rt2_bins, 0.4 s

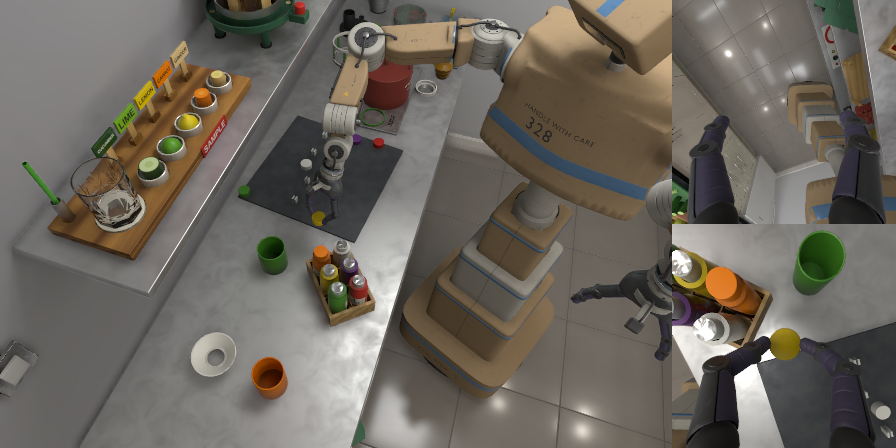R 486 -421 163, 34 0 -94, -1 -100 0, 31, tips 0 -23 145, 0 25 146. L 455 279 488, 0 0 -100, 0 -100 0, 126, tips 0 75 146, 0 -74 147. Base. Camera 1007 155 1260, -40 -39 -83, -69 73 -1

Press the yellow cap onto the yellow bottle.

0 173 187 146 126 128 176 222 128 128 128 128 128 128 128 128 128 128 128 128 0 128 128 128 128 128 128 128 128 128
